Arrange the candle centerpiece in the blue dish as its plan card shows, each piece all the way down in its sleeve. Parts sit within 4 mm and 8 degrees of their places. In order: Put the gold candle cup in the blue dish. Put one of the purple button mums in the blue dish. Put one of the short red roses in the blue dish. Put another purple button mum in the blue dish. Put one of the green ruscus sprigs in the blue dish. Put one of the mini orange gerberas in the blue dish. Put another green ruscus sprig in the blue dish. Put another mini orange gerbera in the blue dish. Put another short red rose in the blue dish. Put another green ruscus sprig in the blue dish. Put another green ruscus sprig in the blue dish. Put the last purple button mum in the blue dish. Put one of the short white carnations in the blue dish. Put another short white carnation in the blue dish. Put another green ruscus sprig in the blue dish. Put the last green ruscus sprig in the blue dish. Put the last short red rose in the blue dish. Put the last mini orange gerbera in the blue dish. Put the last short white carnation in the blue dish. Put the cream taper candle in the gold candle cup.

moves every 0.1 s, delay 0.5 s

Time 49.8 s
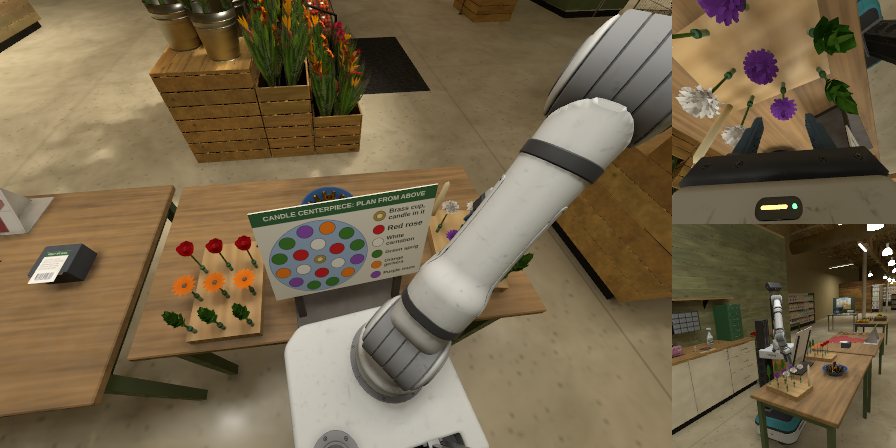C554 R597658361476597509465500406060e568530314 E486554

R497506502
R494514502
R493522503500500500497
R492527503
R493528503500501500497
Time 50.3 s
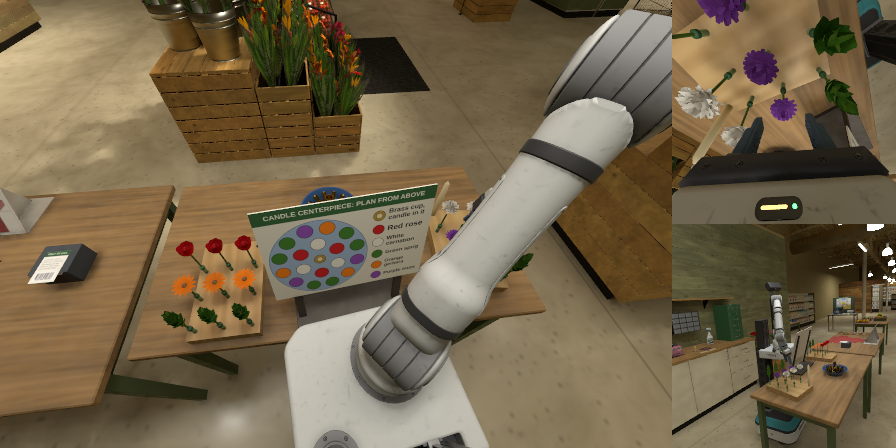C554 R597658361476597509465500406060e568530314 E486554

R494523502
R496515501500500500497
R498507500
R500502500500500500497
